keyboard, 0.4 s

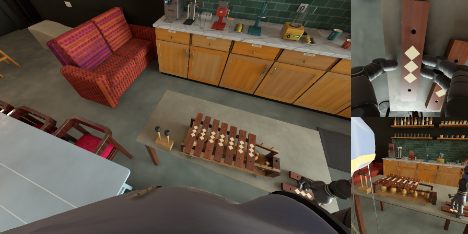R 756 924 78, 0 100 1, 37 -1 93, 49, tips 0 -37 160, 15 35 161, -15 35 161. Base. Camera 929, -1 82 58, 100 1 0

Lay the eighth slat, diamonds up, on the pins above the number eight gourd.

> f3 x9 thumb 0 7 -1 index 0 3 0 middle 0 2 0
